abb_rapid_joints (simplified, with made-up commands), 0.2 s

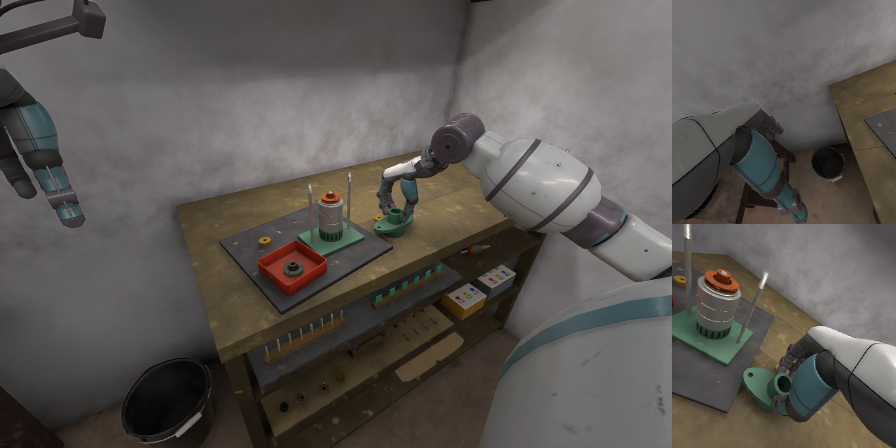R joints -5 63 60 114 66 -75 16, 524 -703 65, 2 0 -100, 96 -29 2, 31, tips 22 28 153, 34 80 154, 8 78 154. L joints 142 20 -80 103 70 -96 81, 721 -109 282, 0 0 -100, -100 0 0, 119, tips 22 14 152, 30 -130 154, 6 -130 154. Torso joints 277. Camera 234 -71 447, 52 -67 -53, -79 -61 0
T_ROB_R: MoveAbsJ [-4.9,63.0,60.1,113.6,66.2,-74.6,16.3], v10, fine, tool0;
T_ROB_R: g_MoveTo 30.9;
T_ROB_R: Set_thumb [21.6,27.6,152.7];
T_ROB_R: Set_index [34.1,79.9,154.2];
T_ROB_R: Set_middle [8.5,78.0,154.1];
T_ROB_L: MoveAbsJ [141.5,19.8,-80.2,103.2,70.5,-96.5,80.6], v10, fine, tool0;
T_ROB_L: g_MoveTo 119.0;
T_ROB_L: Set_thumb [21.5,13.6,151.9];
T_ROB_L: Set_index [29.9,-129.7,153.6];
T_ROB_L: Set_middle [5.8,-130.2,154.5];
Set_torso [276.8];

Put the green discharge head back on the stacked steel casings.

T_ROB_R: MoveAbsJ [-4.9,63.1,60.2,113.6,66.3,-74.7,16.3], v10, fine, tool0;
T_ROB_R: g_MoveTo 15.9;
T_ROB_R: Set_thumb [23.6,51.5,147.7];
T_ROB_R: Set_index [32.1,67.9,151.2];
T_ROB_R: Set_middle [8.5,67.1,150.1];
